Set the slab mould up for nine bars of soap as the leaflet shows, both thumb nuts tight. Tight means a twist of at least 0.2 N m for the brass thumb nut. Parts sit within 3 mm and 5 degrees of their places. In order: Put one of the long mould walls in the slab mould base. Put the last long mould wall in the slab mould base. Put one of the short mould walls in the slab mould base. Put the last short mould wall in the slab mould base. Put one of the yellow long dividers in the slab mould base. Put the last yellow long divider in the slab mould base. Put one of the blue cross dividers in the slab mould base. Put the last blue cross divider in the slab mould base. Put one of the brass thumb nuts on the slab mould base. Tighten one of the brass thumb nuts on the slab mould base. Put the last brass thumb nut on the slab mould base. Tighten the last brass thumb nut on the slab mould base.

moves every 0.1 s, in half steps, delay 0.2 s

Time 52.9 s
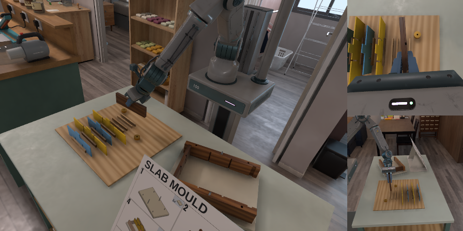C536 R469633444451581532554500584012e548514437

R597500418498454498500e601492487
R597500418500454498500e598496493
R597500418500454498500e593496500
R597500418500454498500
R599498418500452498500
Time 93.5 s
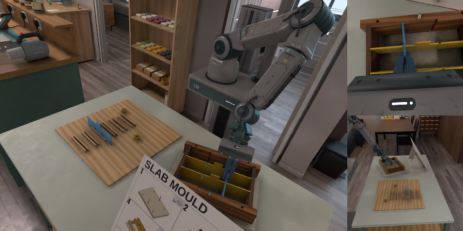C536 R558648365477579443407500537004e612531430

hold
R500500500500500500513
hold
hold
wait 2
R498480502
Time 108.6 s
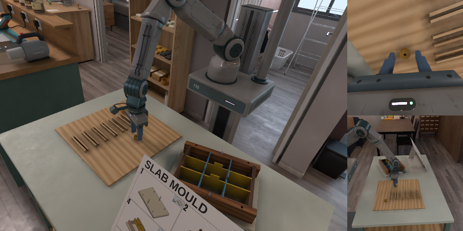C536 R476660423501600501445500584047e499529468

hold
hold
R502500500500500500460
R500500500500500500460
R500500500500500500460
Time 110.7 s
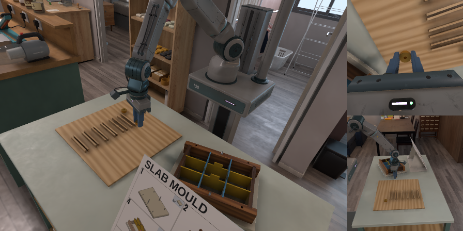C536 R482636415500600500439500579026e508515472

R579500409500470500500
R579500409500470500500
R577500411500470500500e525520438
R577500409500470498500e527522437
R579500411498470498500e525526439
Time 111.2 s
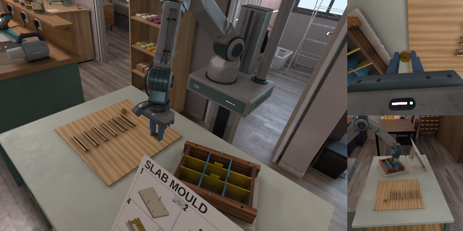C536 R501636393500600501421500561026e514519456

R579500411498472500500
R577500411500472500500
R577500409500470500500
R577500409498470500500
R577500411498470500500
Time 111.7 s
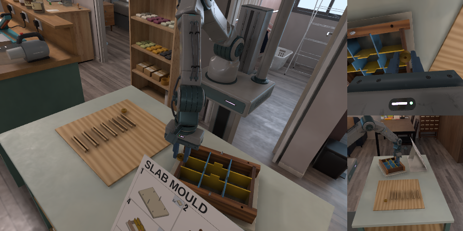C536 R523636369501600501407500537026e522528439

R574504416500472500500
R553518439500480500500
R531528465498490500500
R510520486498496500500
hold
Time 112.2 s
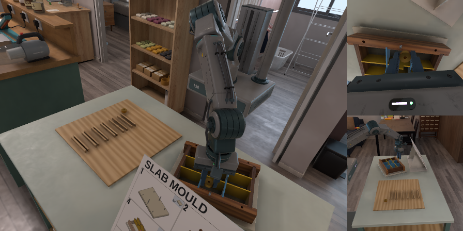C536 R541639349500600501401500514026e531540426

hold
R500500502
hold
R502502502
R503506504
R500508502
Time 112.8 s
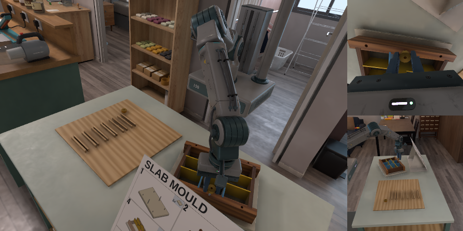C536 R541641348500600501401500513026e531541425

R500510500
R500512500
R500512502
R500510502
R500508500
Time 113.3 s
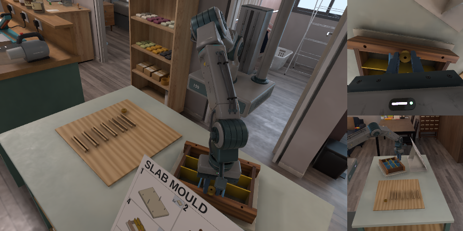C536 R542644348500600501401500513026e531542424

R500506502
R500498500
hold
hold
hold
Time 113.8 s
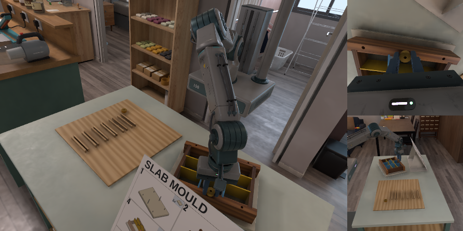C536 R542644348500600501401500513026e531543424

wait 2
R500500502500546500500
R500502502500596500500
R500502502500614500500
R500502502500616500500
R500502502502616500500
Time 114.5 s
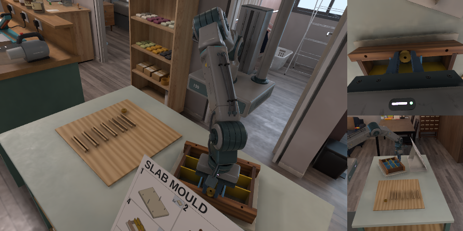C536 R541644348500600501423500564026e535540423

R500502502502616500500
R500502500500616500500
R502502500500616500500
R502504500500616500500
R502504500500616500500
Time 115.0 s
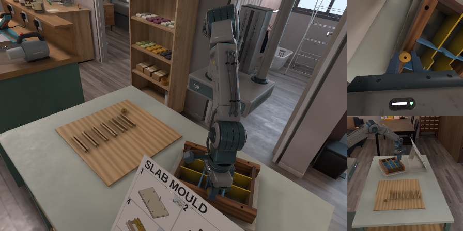C536 R541644348500600501511499599026e543537422

R502504500500616500500
R502504500502616500500
R502504498502616500500
R502504498500616500500
R502504498500616500500
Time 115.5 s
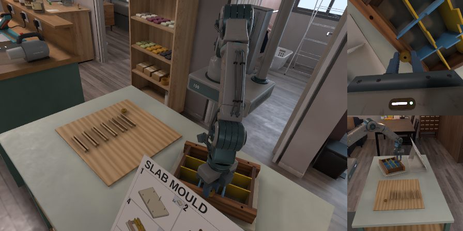C536 R541644349500600501597500526026e552536420

R500504498500616500500
R500504498500616500500
R500504498500616500500
R500504498500616500500
R500504498500616500500e541512490
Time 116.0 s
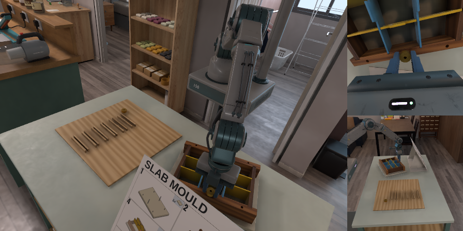C536 R541644349500600501575500434026e562536418

R500504498500616500500
R500504498502616500500
R498504498502616500500
R498504498500616500500
R498504500500616502500
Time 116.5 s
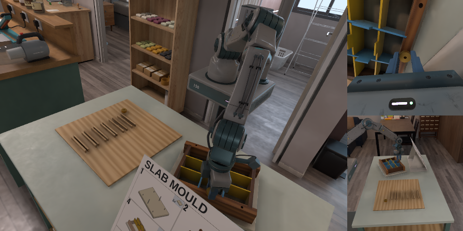C536 R541644348501600501476501403026e571539416

R498504500502608502500
R498502500502568500500
R498502500500524500500
hold
hold
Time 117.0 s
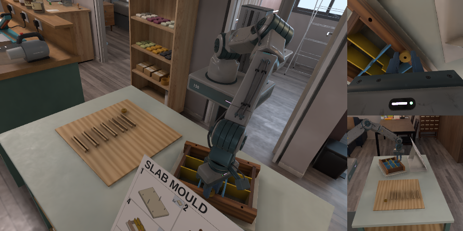C536 R541644348500600500412500453026e577541415

R498502500500450500510
R498500502500400500500
R498500502500382500500
R500498500500380500500
R500498500500380500500
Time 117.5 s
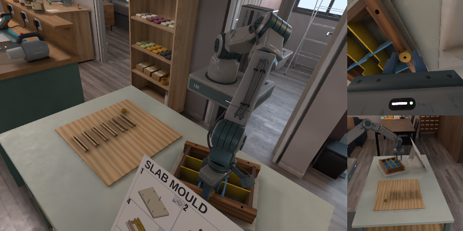C536 R541644348500600501442501418036e572539416

R500498500500382500500
R500500500500382498500
R500500500500382498500
R500500500500382500500e473494506
R500500500500380500500
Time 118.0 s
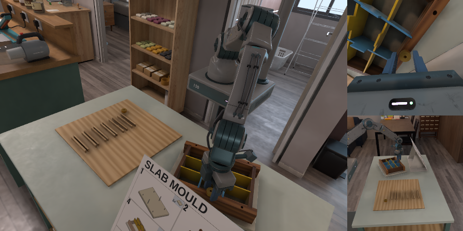C536 R541645348500600501548501412036e562536417

R500500500500380500500
R498500500500382500500
R500498502500382500500
R502498500500382498500
R500500500500382498500
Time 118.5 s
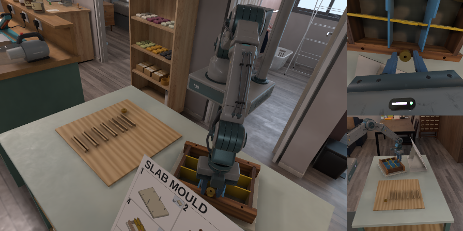C536 R541645348500600501600500505036e554536419

R498500500500380500500
R500500502500380500500
R502500500500382500500
R500502500500382500500
R500500500500382498500
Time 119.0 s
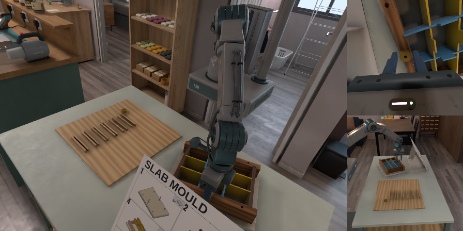C536 R541644348500600501539499592036e544537421

R500500502500382498500
R500500500498382500500
R500500500498380500500
R500500500500396500484
R498500500500480500500
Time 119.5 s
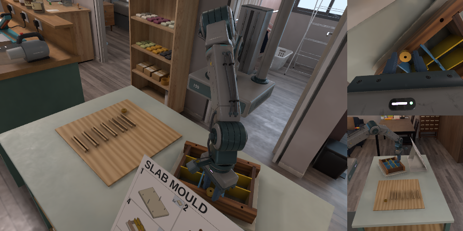C536 R542645348500600501434499575036e535541423

R500500500500570500500
R500500500500612500500
R500500500500620500500
R500500500500620500500
R502500500500620500500
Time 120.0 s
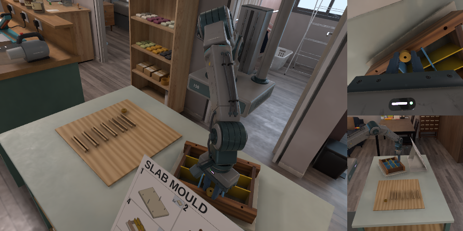C536 R541645348500600501457499590026e538539423

R502500500500620500500
R500500500500618500500
R500500500500618500500e541492490
R500500498500618500500
R500500498502620500500
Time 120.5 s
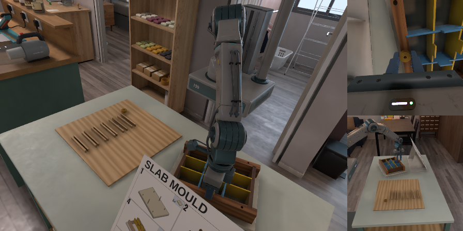C536 R541645349500600501562499578026e548536421

R500500498502620500500
R500500498500618500500
R500500498500618502500
R500500498500620502500
R500500498500620500500
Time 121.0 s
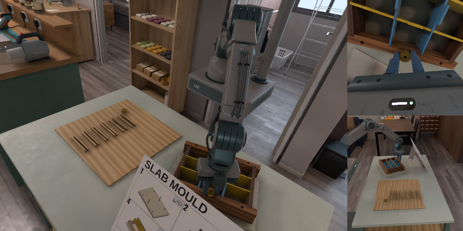C536 R541645349501600501598500478026e558536418

R500500498500618500500
R500500498500618502500
R498500498500618502500
R498500498500618502500
R498500500500620502500
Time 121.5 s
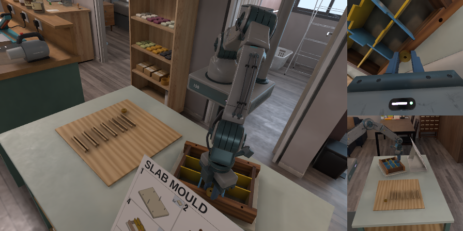C536 R541645348500600501523501403026e567537416

R498500500500620500500
R498500500500618500500e537518492
R498500500500610502500
R500500500500570502500
hold
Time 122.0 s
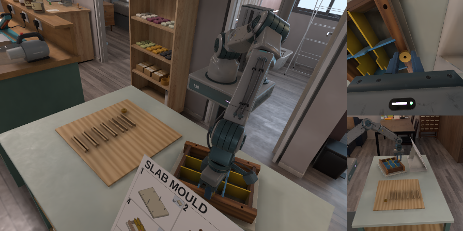C536 R541644348500600500423500436026e576541415

R500500500500504500500
hold
hold
R498500500500450500510
R498500500500400500509
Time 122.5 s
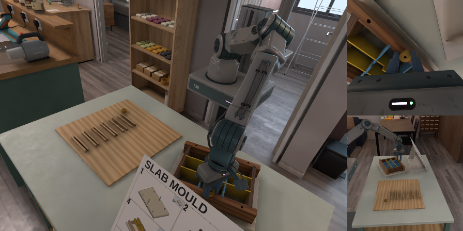C536 R541644348500600500411500454026e577541415

R500500500500382500500
R500498500500382500500
R500500500500380500500
R500500500500380500500
R500500502500382498500
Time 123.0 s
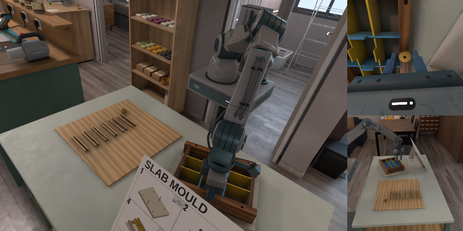C536 R541645348500600501506501400035e569538416

R500500502500382498500
R498500500500382500500
R500498500500380500500
R500498500500380500500
R500500500500382500500
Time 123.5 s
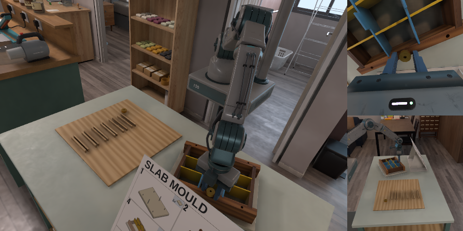C536 R541645348500600501588500452035e559536418

R500500500500382500500
R500500500500382500500
R500500502500382498500
R500500502500382498500
R500500500500382500500
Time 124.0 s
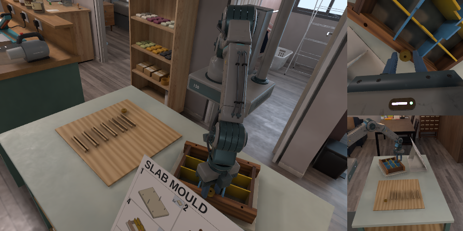C536 R541645348500600501582499557035e549536420

R500500500500380500500
R500500500500380500500
R498500500500382500500
R500500500498382500500
R500500500498382498500
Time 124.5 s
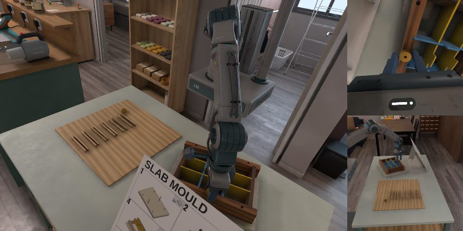C536 R541645348500600501484499599035e540539422

R500500502500382498500e473512506
R500500500500398500485
R502500500500480500500
R500500500500568500500
R500500500500610500500
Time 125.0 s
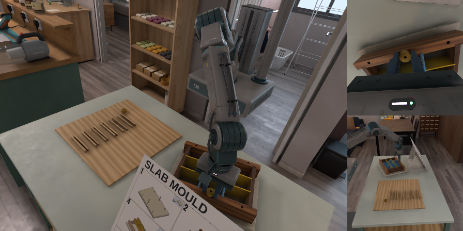C536 R541645348501600501423500563026e534541424

R500500500500620500493
R500500500500620500504
R500500500500620500500
R500500500502620500500
R500500500502618500500
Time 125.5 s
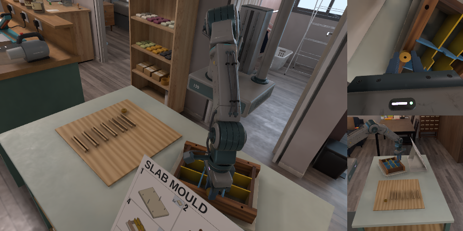C536 R541645348501600501512499599026e542537422

R500500500500618502500
R500500498500620502500
R500500498500620500500
R500500498500618500500
R500500498500618500500
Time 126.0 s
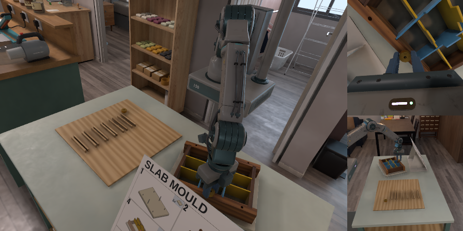C536 R541645349500600501594500533027e552536420

R500500498500618500500
R500500498500620500500
R500500498500620500500
R500500498500618502500
R500500498500618502500
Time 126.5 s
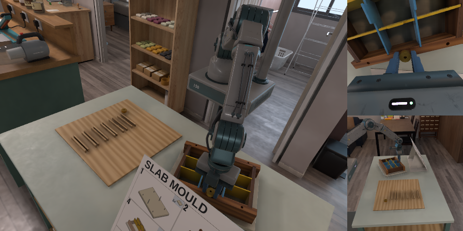C536 R541645348501600501571500429026e561536418

R498500498500618500500
R498500498500620500500e541512492
R498500500500620502500
R498500500500618502500
R498500500500618500500
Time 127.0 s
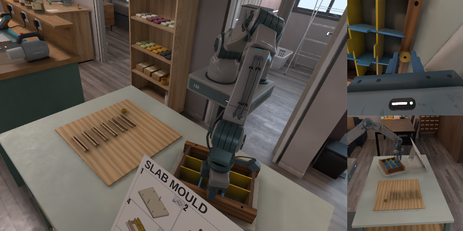C536 R541645348500600500468500405027e572539416

R498500500500612500500
R498500500500570500500
hold
R500500500500504500500
hold
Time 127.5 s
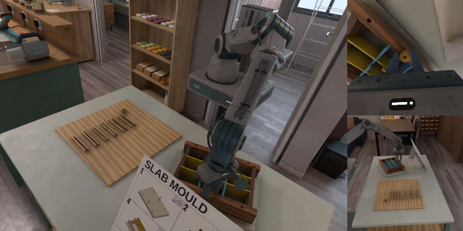C536 R541645348500600500412500453026e577541415

hold
R498500500500450500510
R498500500500400500509
R500500500500382500500
R500498500500382500500
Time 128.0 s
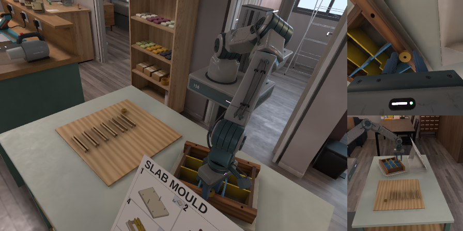C536 R541645348500600500434500425037e574540415

R500500500500380500500
R500500502500380500500
R500498502500382500500
R500498500500382500500
R500500500500380500500
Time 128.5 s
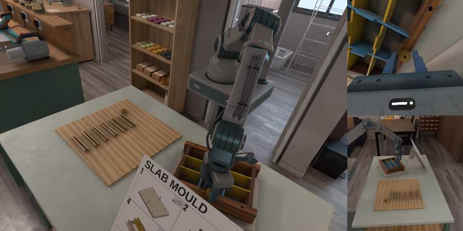C536 R541645348500600501538501408035e565537417

R500500500500380500500
R500500502500382500500
R500500500500382498500
R500500500500382498500
R498500500500382500500
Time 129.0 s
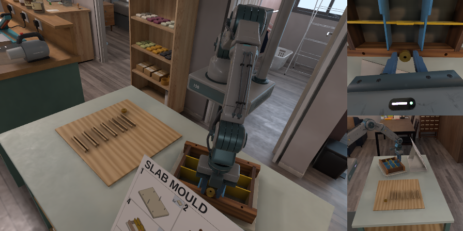C536 R541645348500600501600500494035e555536419

R500500500500382500500e473502508
R500500500500382500500
R500500502500380500500
R500500502500380500500
R500500500500382500500
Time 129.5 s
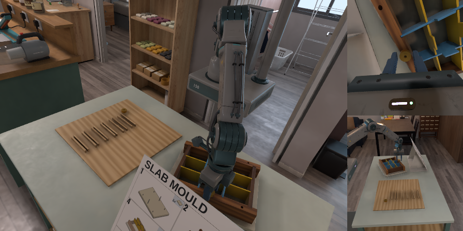C536 R541645348500600501549499587035e546537421

R500500500500382500500
R500500500500382498500
R500500500500382498500
R500500500498382500500
R500500500498396500484
